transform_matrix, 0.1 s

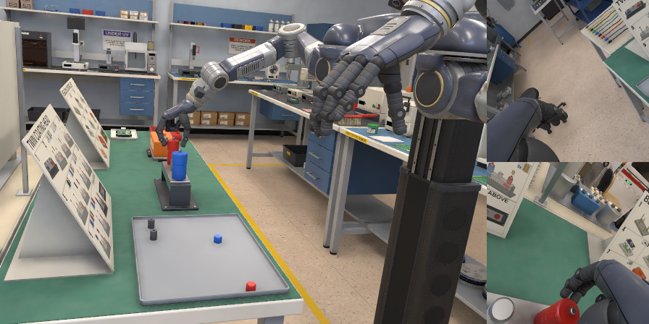R 475 -460 1005, -1 0 -100, 94 -34 -1, 42, tips 15 19 125, 23 75 126, 6 75 125, -10 40 66, -22 39 59. L 361 380 1227, 0 0 -100, -100 0 0, 96, tips 15 12 123, 21 -106 124, 4 -106 125, -13 -107 122, -28 -104 102. Base. Camera 664 867 1314, -29 -92 -26, -96 28 8
right matrix: 0.340 0.940 -0.014 0.475 0.940 -0.340 -0.002 -0.460 -0.006 -0.012 -1.000 1.005; gripper: 0.042; thumb: 0.015 0.019 0.125; index: 0.023 0.075 0.126; middle: 0.006 0.075 0.125; ring: -0.010 0.040 0.066; little: -0.022 0.039 0.059
left matrix: -0.004 -1.000 -0.003 0.361 -1.000 0.004 0.002 0.380 -0.002 0.003 -1.000 1.227; gripper: 0.096; thumb: 0.015 0.012 0.123; index: 0.021 -0.106 0.124; middle: 0.004 -0.106 0.125; ring: -0.013 -0.107 0.122; little: -0.028 -0.104 0.102
base: 0.000 0.000 0.000

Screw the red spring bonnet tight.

right matrix: 0.107 0.994 -0.007 0.477 0.994 -0.107 0.003 -0.461 0.002 -0.007 -1.000 1.006; gripper: 0.041; index: 0.023 0.076 0.126; middle: 0.006 0.076 0.125; little: -0.022 0.040 0.059
left matrix: -0.004 -1.000 -0.004 0.361 -1.000 0.004 0.003 0.380 -0.003 0.004 -1.000 1.226
